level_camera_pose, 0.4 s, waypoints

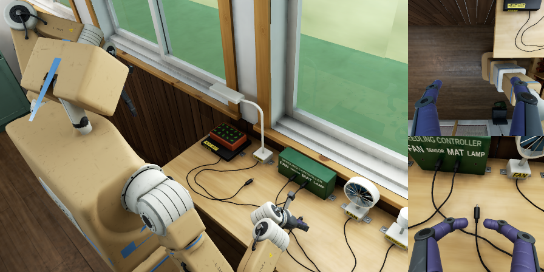R 172 1013 686, 45 76 46, 72 0 -70, 25, tips 0 -21 130, 0 20 131. L -413 762 1076, 0 100 0, 70 0 -71, 126, tips 0 75 146, 0 -74 147. Base. Camera 1058, -9 66 74, 99 13 0
R543753421545576546572500430025t500500500i500500500 L397691519500600500570500429126t500500500i500500500 B500500500

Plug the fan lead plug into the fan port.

R548764426548572550572500431025
